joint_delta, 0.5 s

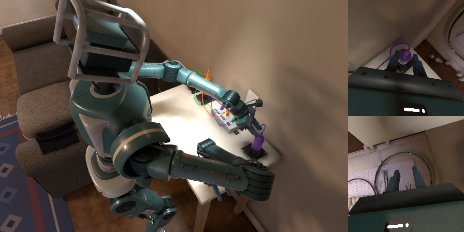R joints 90 45 -133 125 -120 100 -1, 304 -340 72, 1 -70 -72, 100 1 1, 34. L joints 73 -5 -85 61 -123 45 20, 577 -198 155, 45 -55 -71, -78 -62 -2, 34. Torso joints 435. Base. Camera -36 -588 995, 30 59 -75, 88 -47 -2

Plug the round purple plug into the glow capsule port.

R499499500499499499500500 L577591501734548684613500 B500500500
